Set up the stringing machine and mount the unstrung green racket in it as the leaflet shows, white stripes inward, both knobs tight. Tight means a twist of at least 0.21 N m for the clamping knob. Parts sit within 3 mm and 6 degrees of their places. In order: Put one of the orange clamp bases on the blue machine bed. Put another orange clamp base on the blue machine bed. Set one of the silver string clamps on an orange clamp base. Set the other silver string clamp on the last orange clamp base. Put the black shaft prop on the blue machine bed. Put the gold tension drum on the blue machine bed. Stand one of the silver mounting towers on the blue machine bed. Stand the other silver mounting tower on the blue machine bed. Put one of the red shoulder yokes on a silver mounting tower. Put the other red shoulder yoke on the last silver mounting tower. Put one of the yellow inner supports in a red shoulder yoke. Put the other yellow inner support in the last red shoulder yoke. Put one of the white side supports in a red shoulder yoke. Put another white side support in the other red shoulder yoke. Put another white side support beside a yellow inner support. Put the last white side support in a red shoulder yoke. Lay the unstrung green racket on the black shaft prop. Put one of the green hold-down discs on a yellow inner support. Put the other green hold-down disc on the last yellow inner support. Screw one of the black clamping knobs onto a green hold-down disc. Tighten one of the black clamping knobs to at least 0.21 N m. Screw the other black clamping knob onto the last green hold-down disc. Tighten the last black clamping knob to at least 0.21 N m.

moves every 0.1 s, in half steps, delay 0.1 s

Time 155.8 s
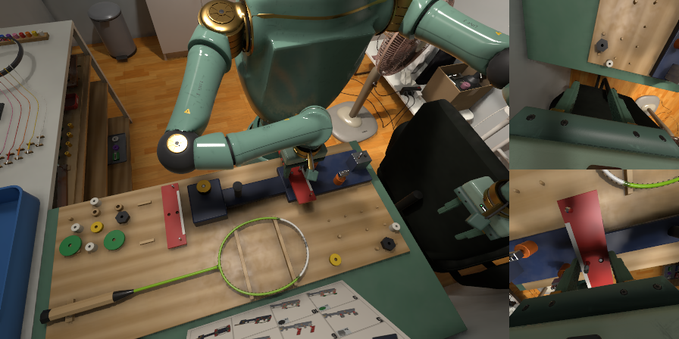C560 R537658339500600500405500470051e466602320 L621636294500600500471500596053e642580363

hold
R500498500500500500514
R500500500
hold
R497482502
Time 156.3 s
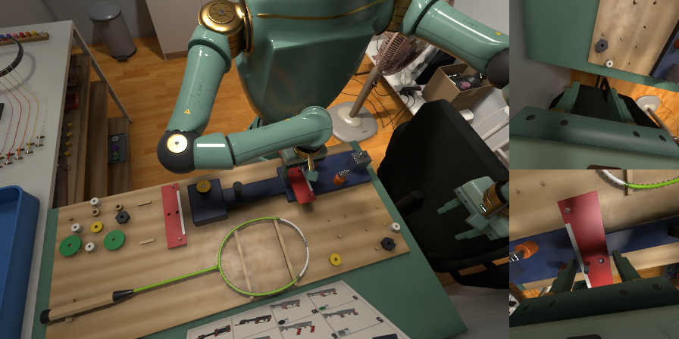C560 R537658339500600500405500470065e466602320 L621636294500600500471500596053e642580363

R497452502
R476428495
R445418485
R412432475
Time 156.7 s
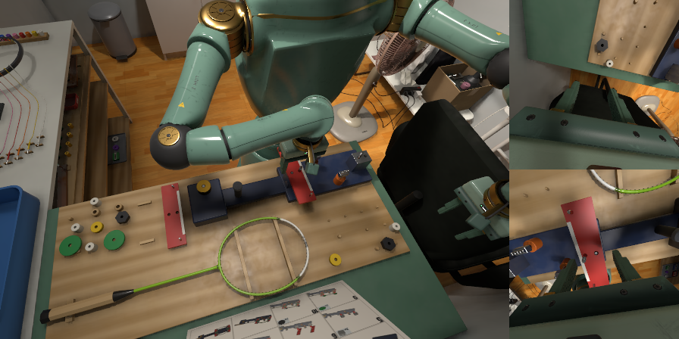C560 R531645338500600499405500470065e460594320 L621636294500600500471500596053e642580363

R386462466502500499500
R372492463
R368510463
R371522464
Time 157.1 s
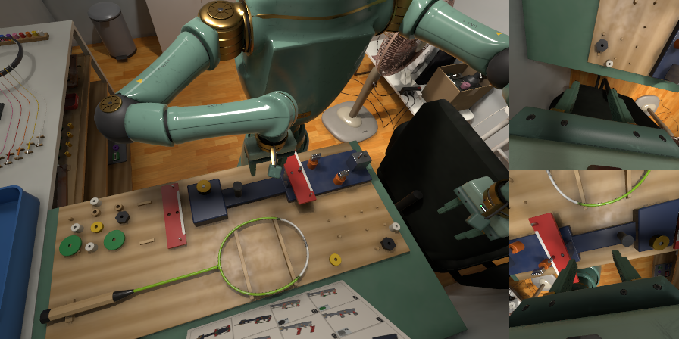C560 R507642330501600500405501470065e433589334 L621636294500600500471500596053e642580363

R371530464
R371538464
R371542464
R373546464
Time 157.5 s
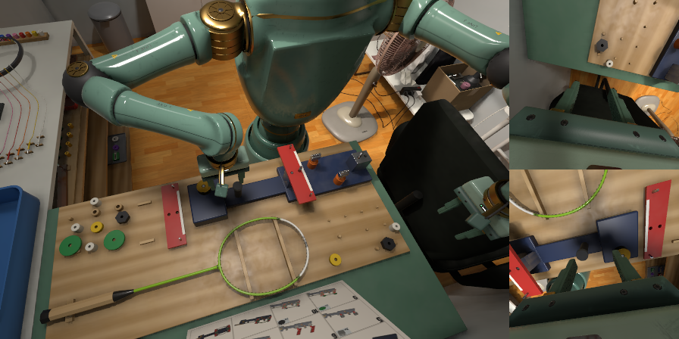C560 R481649321501600500405501470065e416588354 L621636294500600500471500596053e642580363

R373548464
R376556465
R382564467
R404568474
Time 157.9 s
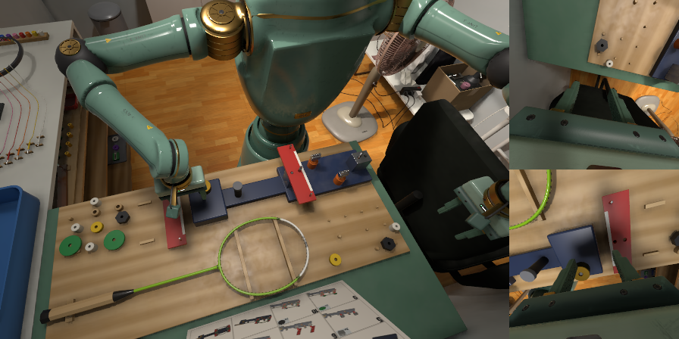C560 R457660314501600501405501469065e410587367 L621636294500600500471500596053e642580363

R435564484
R465548492
R482530497
hold
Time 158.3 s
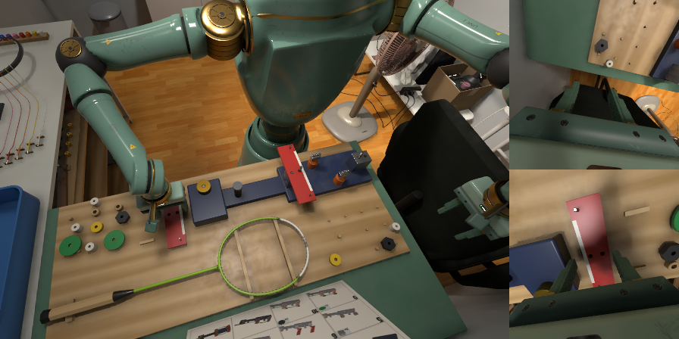C560 R448671311501600500405501470065e410587367 L621636294500600500471500596053e642580363

hold
R498500501
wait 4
R501510502
R503520501
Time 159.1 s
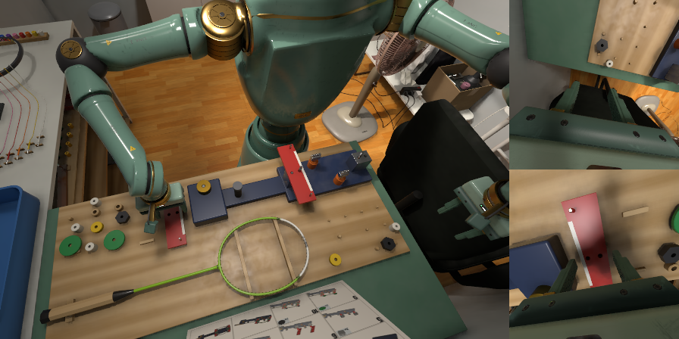C560 R447671311500600500405500470065e410588367 L621636294500600500471500596053e642580363

R503522501498500501500
R501516502
hold
hold
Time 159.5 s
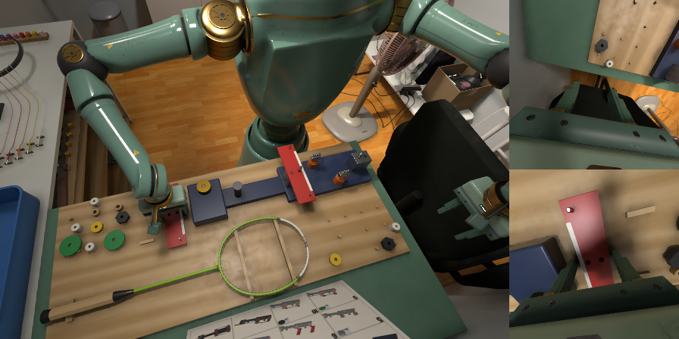C560 R448675311500600500405500470065e410588365 L621636294500600500471500596053e642580363

hold
R500498500499500498460
R500500500500500500460
R498500501500500500460
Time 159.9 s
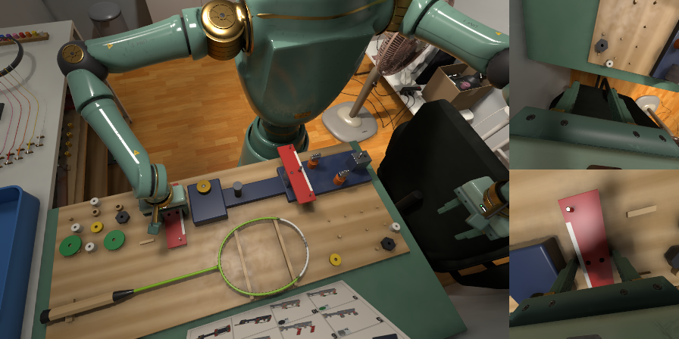C560 R447675311500600499405500470051e410588366 L621636294500600500471500596053e642580363

R500500500500500500490
R500500500500500500490
R500500500500500500490
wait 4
R501476502500498500500
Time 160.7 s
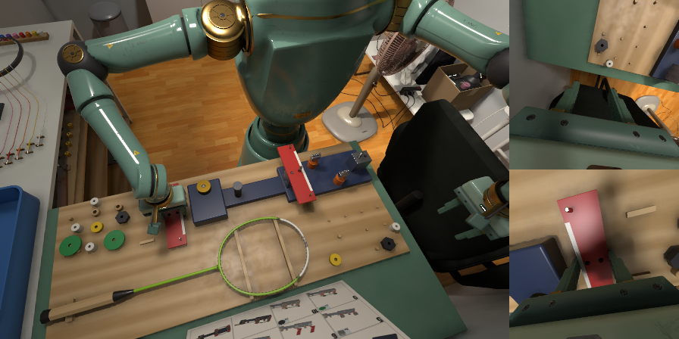C560 R447675311500600499405500470051e410588366 L621636294500600500471500596053e642580363

R506450503500494500500
R523420508500482500500
R542404513500466500500
R569404520500450500500
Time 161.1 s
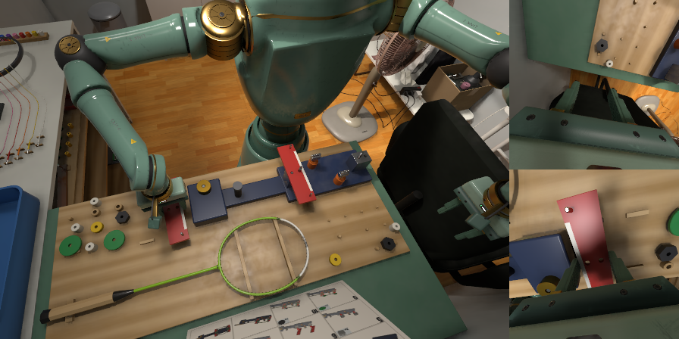C560 R452661312500600499410500457051e409586369 L621636294501600500471500596053e642580363

R591416526502440499500
R606434531502432499500
R614448534502426499500
R619462535502424499500e539506420
